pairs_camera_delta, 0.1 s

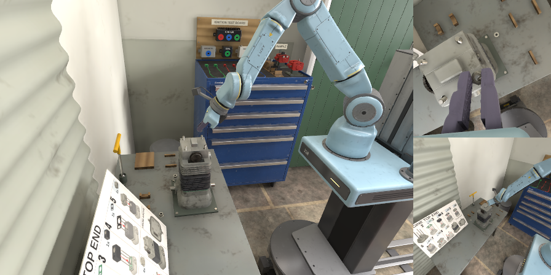R -19 -41 869, -61 64 47, 14 -50 85, 12. Camera 691, 5 -86 -51

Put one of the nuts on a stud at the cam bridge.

position x=+7 y=+9 z=+2 rotation rx=+0.0 ry=-0.3 rz=-0.1 grip=-12
